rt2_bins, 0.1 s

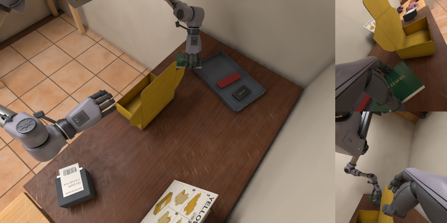R 323 -245 1147, -29 71 -64, 31 70 64, 40, tips 15 19 125, 23 75 126, 5 74 125, -13 74 122, -34 75 109. L 286 288 913, 0 1 -100, -69 73 0, 86, tips 16 3 126, 25 -99 126, 5 -98 126, -15 -98 122, -38 -93 107. Base. Camera 730 -385 1769, -31 38 -87, 72 69 5

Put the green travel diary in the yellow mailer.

0 128 128 128 128 128 128 149 128 128 128 128 128 128 128 128 128 128 128 128 128 128 128 118 114 130 128 128 113 65 128 128 128 128 128 128 128 128 128 128 128 128 128 128 128 128 128 128
